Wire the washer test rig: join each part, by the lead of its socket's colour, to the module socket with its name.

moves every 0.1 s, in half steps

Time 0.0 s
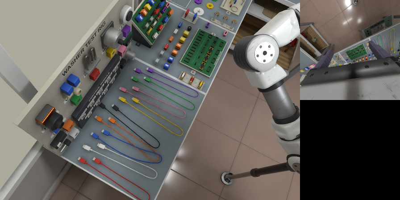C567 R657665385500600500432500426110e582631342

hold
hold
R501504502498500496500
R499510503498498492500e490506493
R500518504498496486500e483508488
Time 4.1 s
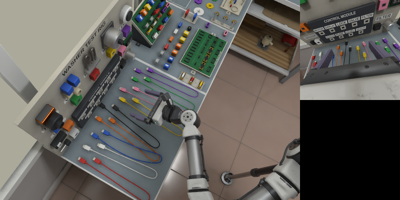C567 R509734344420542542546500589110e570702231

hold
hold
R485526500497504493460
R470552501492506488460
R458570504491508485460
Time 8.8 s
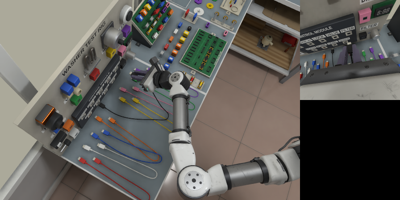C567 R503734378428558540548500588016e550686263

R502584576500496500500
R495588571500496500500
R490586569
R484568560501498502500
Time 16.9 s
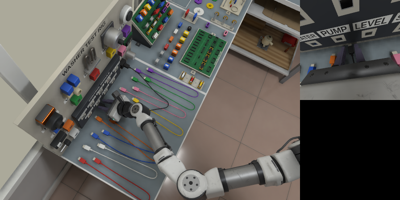C567 R467767354425557533540499592027e554702262

R498506501500502500500
R496514502500504500500
R496518502500504500500
R496516502500504500500
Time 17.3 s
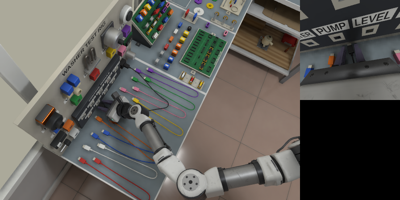C567 R467770354426557535542499591027e554703263

R496510502
hold
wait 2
R502500499500500500473
hold
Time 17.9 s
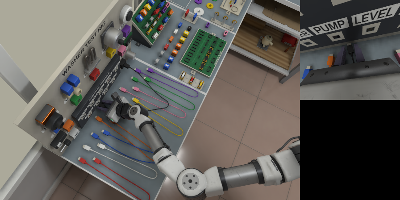C567 R466771354426557535543499590027e554703263

R500500500
hold
hold
hold
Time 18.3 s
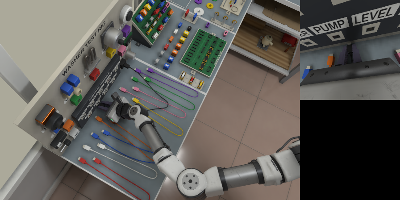C567 R466771354426557535543499590016e554703263

R514492491
R536476479
R550450470
R552426474
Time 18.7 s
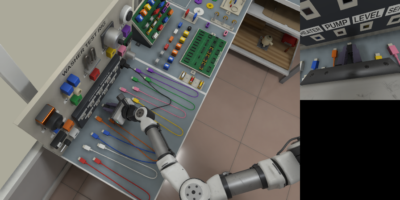C567 R474764350426557535543500590016e556701256

R544410482
R537400489499502498500
R531394495
R530394497
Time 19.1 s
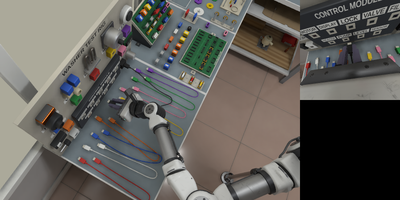C567 R482743348427558536544500590016e556687246

R532398507
R536406521
R537430547
R535466576500502500500
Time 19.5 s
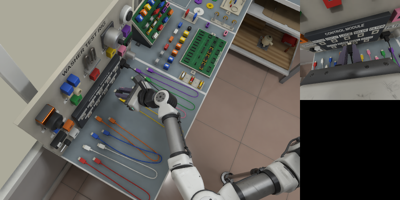C567 R490726354427558536544500590016e555675246

R531504596
R523534597
R514554591501500502500
R506564583
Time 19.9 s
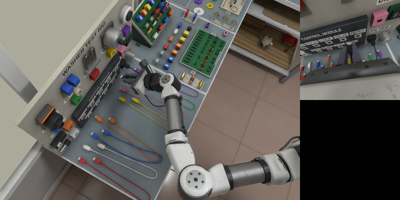C567 R494734374427558537545500590016e550681263

R495556569
R479534550
R476512529
R485502511
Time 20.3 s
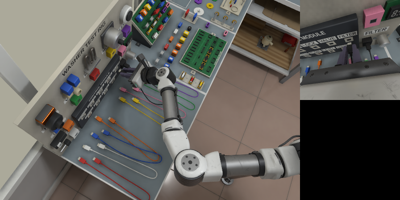C567 R490740383427557537545500590016e548686275

hold
hold
hold
R492502502500502500500
R485502505
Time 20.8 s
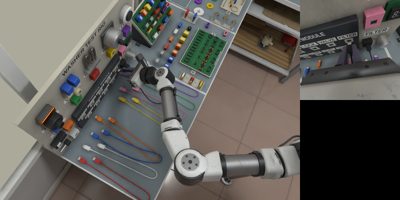C567 R489740383427557537545499589016e548686275

R484502508
R486500509
R488500508
R485500507
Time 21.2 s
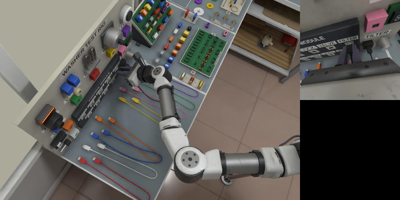C567 R487740385427558537545499589016e548686277

R484500508
R482500508
hold
R487500506
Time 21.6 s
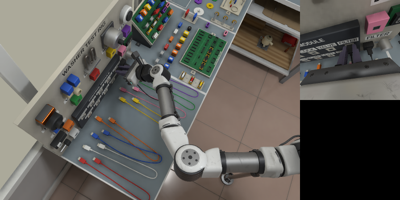C567 R486740385428558537545499589016e548686278

hold
hold
R496500500
R501500497
R503500496
